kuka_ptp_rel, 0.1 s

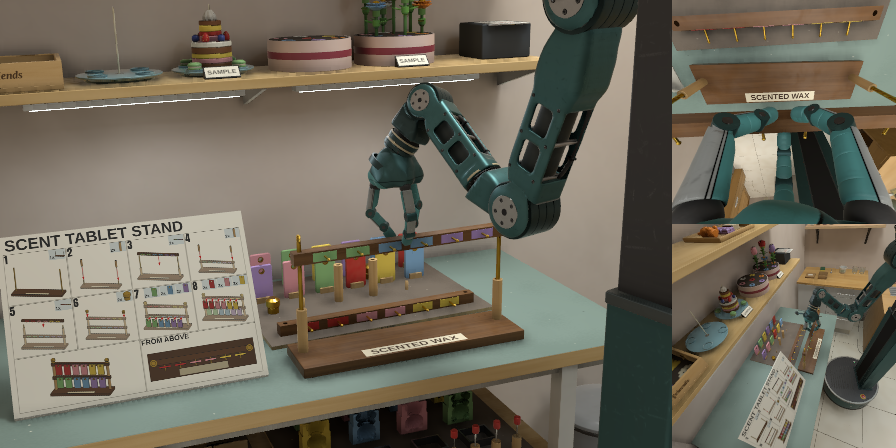R joints -2 13 117 24 -102 149, 445 52 217, -7 -4 -100, -70 -71 8, 24, tips 0 -17 152, 16 9 151, -22 13 154. Torso joints 784. Base. Camera -725 952 667, 81 -52 -28, -55 -83 -3

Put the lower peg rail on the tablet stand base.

PTP_REL {A1 0.03, A2 -0.95, A3 -1.41, A4 -0.13, A5 2.14, A6 -0.99}
GRIP(9.1)
